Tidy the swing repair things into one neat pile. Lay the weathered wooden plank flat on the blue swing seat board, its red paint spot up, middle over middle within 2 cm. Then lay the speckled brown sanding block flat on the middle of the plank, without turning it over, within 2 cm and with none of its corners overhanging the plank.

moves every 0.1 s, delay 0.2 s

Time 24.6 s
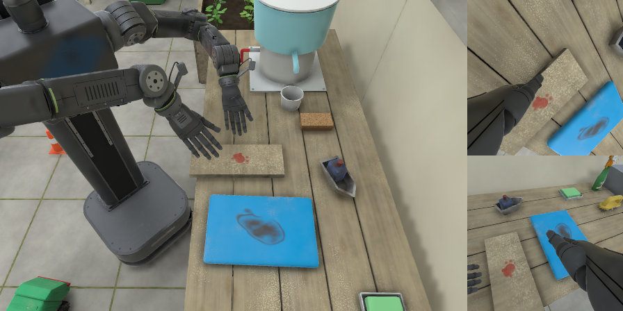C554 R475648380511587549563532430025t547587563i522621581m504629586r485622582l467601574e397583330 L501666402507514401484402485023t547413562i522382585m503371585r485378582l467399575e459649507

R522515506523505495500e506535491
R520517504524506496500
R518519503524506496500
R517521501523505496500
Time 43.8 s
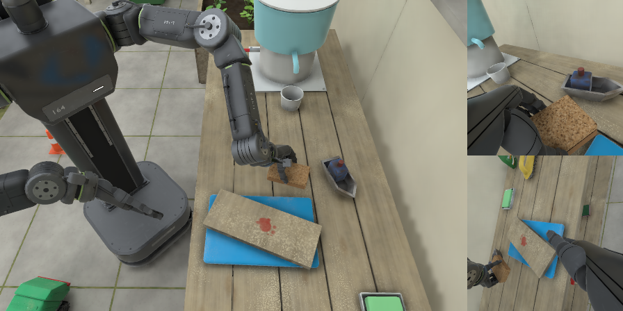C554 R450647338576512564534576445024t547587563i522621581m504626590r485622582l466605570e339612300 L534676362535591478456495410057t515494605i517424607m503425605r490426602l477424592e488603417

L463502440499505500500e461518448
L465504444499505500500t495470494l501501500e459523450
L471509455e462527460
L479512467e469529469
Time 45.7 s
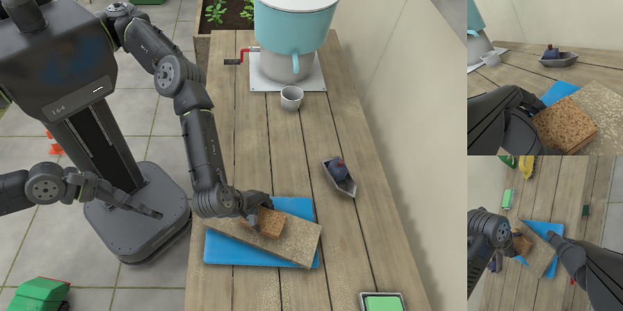C554 R450647338576512564534576445024t547587563i522621581m504626590r485622582l466605570e338612300 L516681331533591474449494414057t513494605i517424607m503425605r490426602l477424591e467614389

L499505502
L499510502
L499512502
L499511502t496477497i501506501m501508500r500504500l501501500
L500506502t498492500i500502500m500503500r500501500l501500500
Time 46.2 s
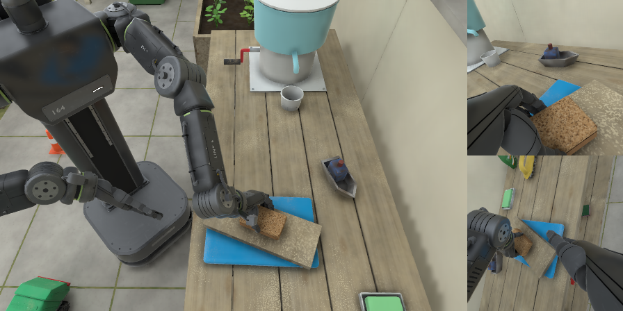C554 R450647338576512564534576445024t547587563i522621581m504626590r485622582l466605570e338612300 L516682331533591474449494414057t513494605i517424607m503425605r490426602l477424591e466615389

Lt500501500i500499500m500499500r500499500l499500500
Lt500501500i500498500r500498500l499499500
Lt499501500i500498500m500498500r500498500l499498499
Lt499501500i500497500m500497500r500497500l499497499
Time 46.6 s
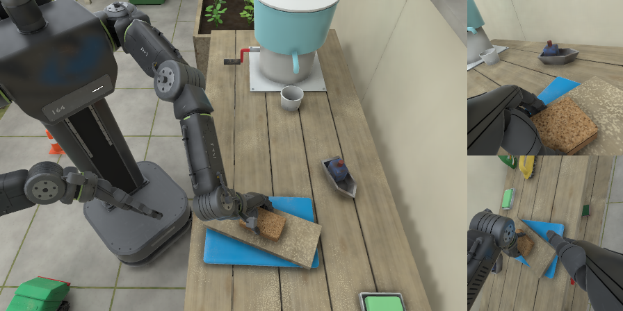C554 R450647338576512564534576445024t547587563i522621581m504626590r485622582l466605570e338612300 L516684331533591474449494414059t513496605i517424607m503425605r489426602l478424591e466617388

Lt499506500i500494499m500494500r500493500l499494497
Lt500514498i500493498m500490500r500489500l499489495
Lt500511499i500493498l500492496
Lt500506499l499495497
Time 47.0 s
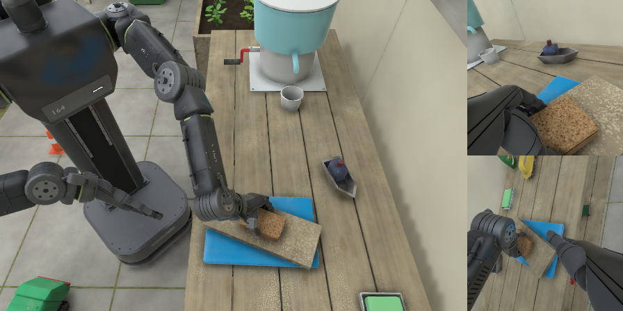C554 R450647338576512564534576445024t547587563i522621581m504626590r485622582l466605570e339612300 L516685331533591475449494414066t513499605i518419607m503421605r489422602l477421590e466617388

Li500496499m500498500r500498500
hold
Lt500499500i500501500
L499498502
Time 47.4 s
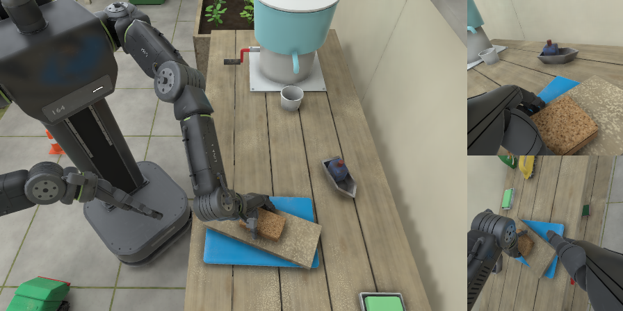C554 R450647338576512564534576445024t547587563i522621581m504626590r485622582l466605570e338612300 L516685331533591474449494414081t513509604i518412604m503413605r489413602l477415588e466617388

L499497502
L499491502
L499484502
L500472503e502479501
L500461504e502468504
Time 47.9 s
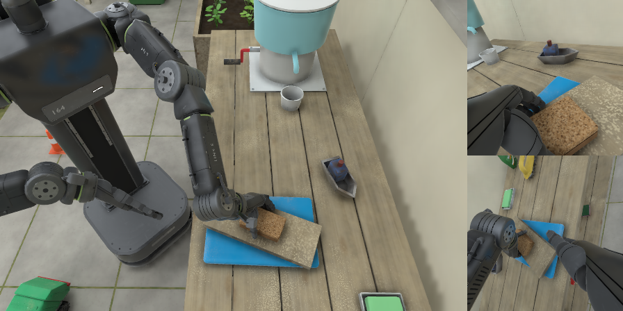C554 R450647338576512564534576445024t547587563i522621581m504626590r485622582l466605570e338612300 L516684331533591474449494414081t513508604i518413605m503413605r489412602l477416588e466617388

L501453512e506455510
L503449523e512447519
L506454537
L507462547
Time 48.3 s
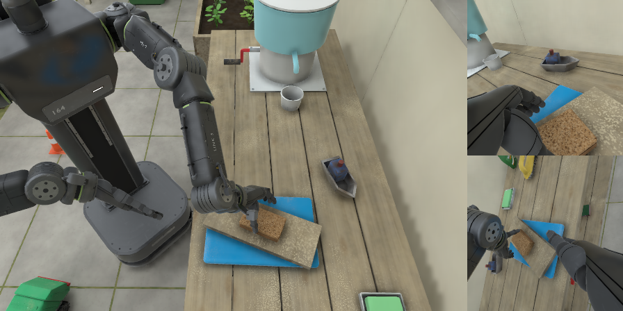C554 R450647338576512564534576445024t547587563i522621581m504626590r485622582l466605570e338612300 L516674332533591474449494414081t513508604i518413605m503413605r489412602l477416588e467607390

L508471551
L507477548
L505485535
hold
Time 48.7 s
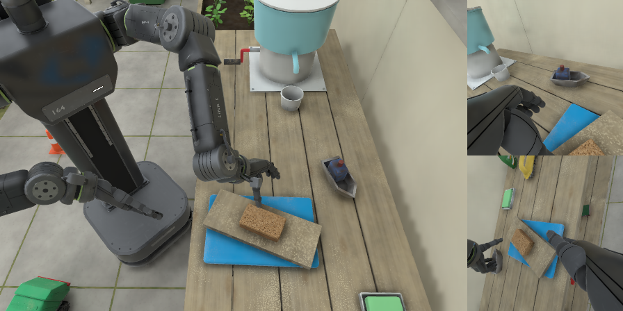C554 R450647338576512564534576445024t547587563i522621581m504626590r485622582l466605570e338612300 L519661344533591474449494414081t513508604i518413605m503413605r489412602l477416588e474590401

hold
L500499503501500500500
hold
hold
